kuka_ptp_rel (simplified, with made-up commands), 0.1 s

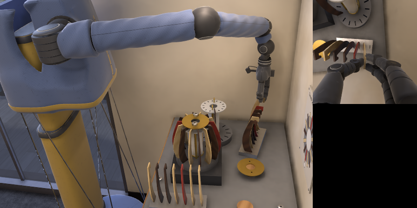R joints 94 -7 -117 56 -72 18 81, 897 156 233, -2 -5 -100, 30 95 -5, 0, tips 0 -11 176, 15 10 177, -15 9 178. Torso joints 891. Base. Camera 677 -1302 1071, -19 84 -51, 98 16 -10

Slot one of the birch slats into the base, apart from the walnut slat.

PTP_REL {A1 1.18, A2 0.10, A3 -0.53, A4 2.51, A5 0.76, A6 0.61, A7 1.78}
SET_torso({t1 -2.6})
